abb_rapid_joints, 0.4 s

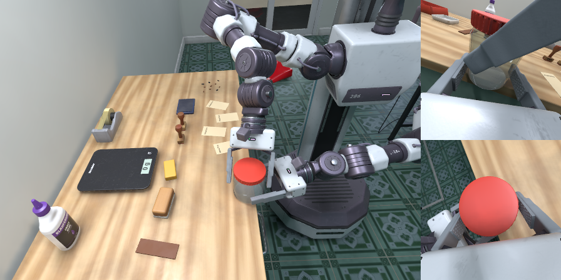R joints 3 118 -3 125 -48 -7 -40, 478 -469 58, 61 -11 -79, -17 -98 0, 93. L joints 66 -22 -83 62 -6 -7 -117, 473 -467 25, 19 -98 -11, -98 -19 0, 81. Torso joints 483. Camera 883 -530 591, -73 -6 -68, -1 100 -7
T_ROB_R: MoveAbsJ [2.6,118.1,-3.1,124.7,-47.8,-6.7,-39.7], vmax, fine, tool0;
T_ROB_R: g_MoveTo 93.2;
T_ROB_L: MoveAbsJ [66.0,-21.7,-83.3,62.3,-6.5,-6.8,-116.7], vmax, fine, tool0;
T_ROB_L: g_MoveTo 81.1;
Set_torso [483.0];

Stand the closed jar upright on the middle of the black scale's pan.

T_ROB_R: MoveAbsJ [2.7,118.1,-3.1,124.6,-47.9,-6.8,-39.8], vmax, fine, tool0;
T_ROB_R: g_MoveTo 78.0;
T_ROB_L: MoveAbsJ [66.1,-21.8,-83.3,62.2,-6.5,-6.7,-116.7], vmax, fine, tool0;
T_ROB_L: g_MoveTo 75.0;
